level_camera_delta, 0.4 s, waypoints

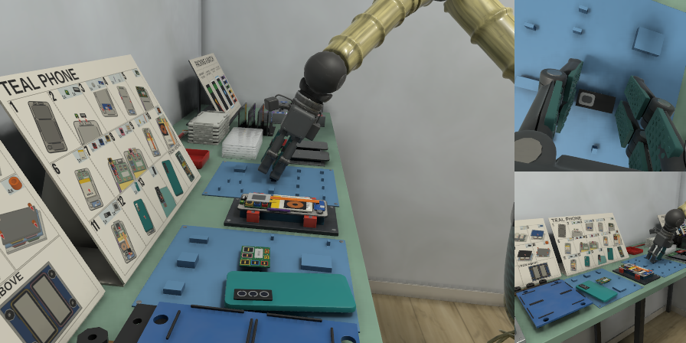R 48 302 901, -42 91 5, 12 0 99, 48. Camera 338, 1 34 94, 100 -4 0

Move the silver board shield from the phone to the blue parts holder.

R499479494499494501500
